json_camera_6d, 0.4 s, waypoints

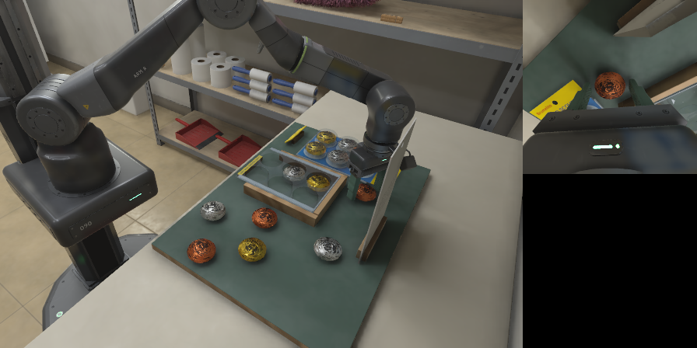R 248 38 804, -3 77 64, -90 26 -36, 70. Base. Camera 573, 3 -77 -64
{"arm": {"position": [0.248, 0.038, 0.804], "rotation": [0.441, 0.580, -0.685, -0.897, 0.263, -0.355], "gripper": 0.070}, "base": [0.000, 0.000, 0.000]}

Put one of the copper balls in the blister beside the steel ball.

{"arm": {"position": [0.248, 0.038, 0.804], "rotation": [0.435, 0.582, -0.687, -0.900, 0.258, -0.351], "gripper": 0.050}, "base": [0.000, 0.000, 0.000]}
